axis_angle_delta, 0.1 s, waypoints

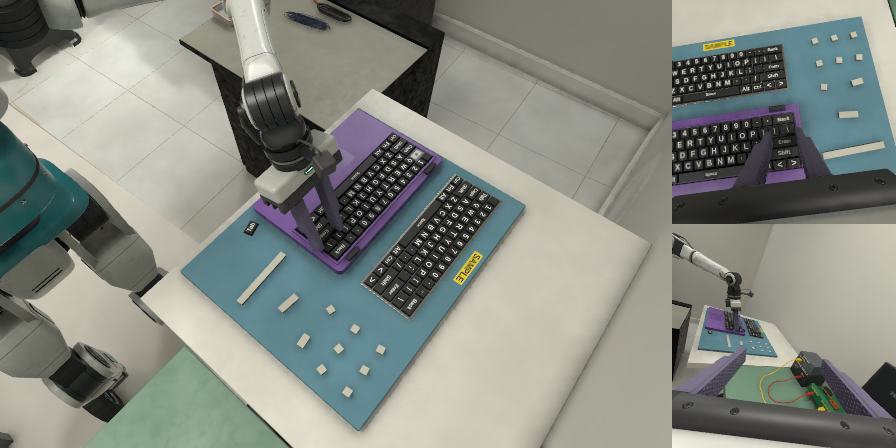R 432 -206 1117, 54 82 -19, 83 -48 29, 128. L 492 355 900, 31 -1 -95, -3 -100 0, 40. Base. Camera 747 79 1559, -33 39 -86, 79 62 -2

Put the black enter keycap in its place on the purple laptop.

right position: 0.0 0.0 0.0
left position: 0.0 0.0 0.0; rotation: 0.00 -0.03 1.00 0.5; gripper: 4.6
base: 0.0 0.0 0.0
